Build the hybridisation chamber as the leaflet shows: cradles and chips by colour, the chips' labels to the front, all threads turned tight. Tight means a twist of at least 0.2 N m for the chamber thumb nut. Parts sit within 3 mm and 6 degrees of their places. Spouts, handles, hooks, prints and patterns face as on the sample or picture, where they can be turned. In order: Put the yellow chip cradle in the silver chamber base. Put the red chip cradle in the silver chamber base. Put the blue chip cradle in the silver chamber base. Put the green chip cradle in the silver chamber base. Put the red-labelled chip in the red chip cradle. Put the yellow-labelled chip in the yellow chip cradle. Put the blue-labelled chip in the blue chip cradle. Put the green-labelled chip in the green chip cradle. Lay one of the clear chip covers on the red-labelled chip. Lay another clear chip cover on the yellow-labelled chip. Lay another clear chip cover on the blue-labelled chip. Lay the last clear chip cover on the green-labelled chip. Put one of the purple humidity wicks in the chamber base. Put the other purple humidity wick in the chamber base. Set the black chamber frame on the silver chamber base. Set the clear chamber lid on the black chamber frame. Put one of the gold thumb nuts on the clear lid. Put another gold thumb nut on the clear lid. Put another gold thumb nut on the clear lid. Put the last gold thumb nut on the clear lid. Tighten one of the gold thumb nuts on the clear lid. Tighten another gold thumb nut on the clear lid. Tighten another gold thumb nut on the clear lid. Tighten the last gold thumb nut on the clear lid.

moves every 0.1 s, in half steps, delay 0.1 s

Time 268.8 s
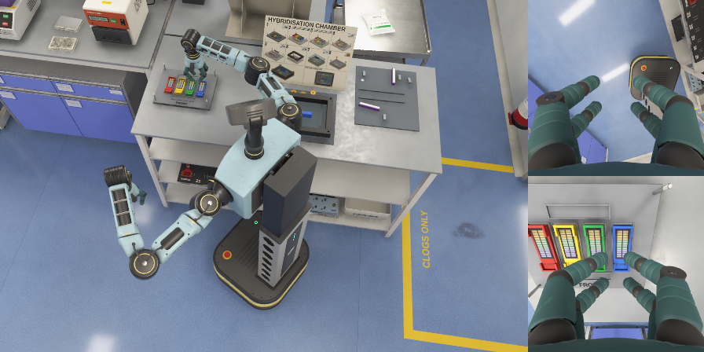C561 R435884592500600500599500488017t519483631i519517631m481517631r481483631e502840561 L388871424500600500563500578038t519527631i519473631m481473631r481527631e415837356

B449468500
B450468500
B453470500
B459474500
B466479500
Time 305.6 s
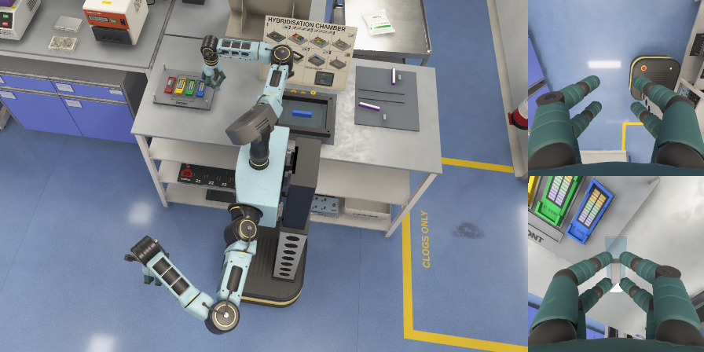C561 R449885584501600499588500547008t519488631i519512631m481512630r481488630e523828566 L417871361500600500515500599038t519527631i519473631m481473631r481527631e475836316

R375506518502562501500i500492497m500493498r500506498
R375508518502560501500
R379514516502558501500
R395528513503548502500m500493497e385530476
R417542510504538501500e411522472
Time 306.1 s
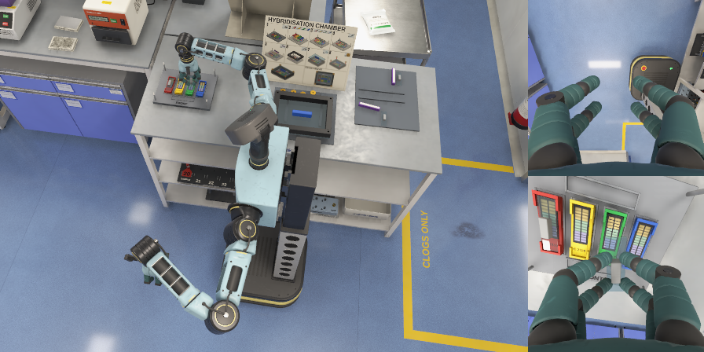C561 R422887589501600498600499506007t519488631i519512631m481512631r481488630e495842567 L417871361500600500515500599038t519527631i519473631m481473631r481527631e475836316

R450546507504522501500
R476540505
R493526502
R500512500i500493497m500494498r500504498
Rt500504499i500495498m500496498r500503499
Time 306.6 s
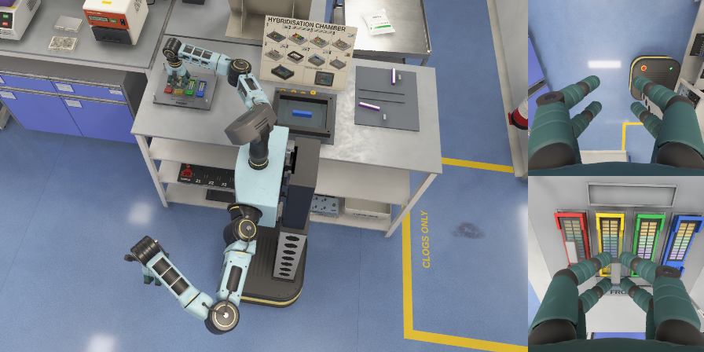C561 R411895590501600500599499489007t519488631i519512631m481512631r481488630e482846563 L417871361500600500515500599038t519527631i519473631m481473631r481527631e476836316

hold
hold
R503490500
R500484503
R499480514500502500500
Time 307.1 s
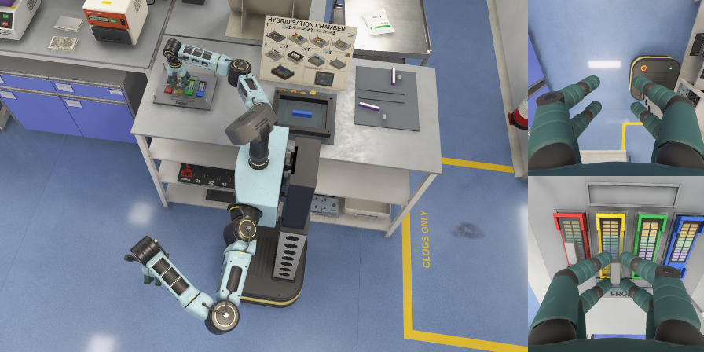C561 R411895590500600500599500489007t519488631i519512631m481512630r481488630e482846563 L417871361500600500515500599038t519527631i519473631m481473631r481527631e476836316

R495484524500504500500
R495498526
R497512520
R500514510
hold
